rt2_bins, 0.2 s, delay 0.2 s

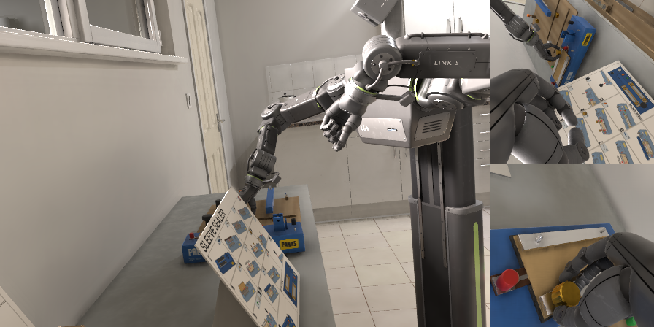R 455 -264 84, -1 -1 -100, 99 11 -1, 20, tips 10 23 104, 21 56 105, 4 55 105, -8 34 50, -18 33 45. L 471 269 368, 57 -2 -82, 34 92 21, 0, tips 15 -31 91, 16 -48 92, 6 -37 62, -8 -34 56, -18 -33 50. Base. Camera 1009 1032 535, -40 -90 -18, -90 42 -13

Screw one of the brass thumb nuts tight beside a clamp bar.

0 129 128 128 127 127 185 178 128 128 128 128 128 128 128 128 128 128 128 128 128 128 128 128 128 128 128 128 128 255 128 128 128 128 128 128 128 128 128 128 128 128 128 128 128 128 128 128
